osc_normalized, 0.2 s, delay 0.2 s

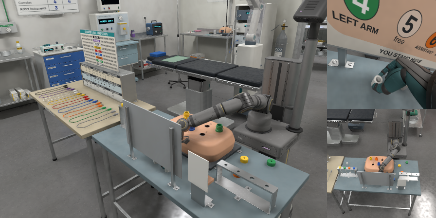R 677 -141 28, 18 30 -94, 86 -50 0, 12, tips 13 22 105, 13 56 105, 5 37 62. Base. Camera 1308 581 757, -60 -69 -40, -74 67 -4

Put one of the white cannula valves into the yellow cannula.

[-0.003, -0.002, 0.027, 0.000, 0.000, 0.000, 1.00, 0.000, 0.031, -0.014, 0.005, -0.027, -0.013, 0.000, -0.001, -0.013, 0.000, 0.000, 0.000]
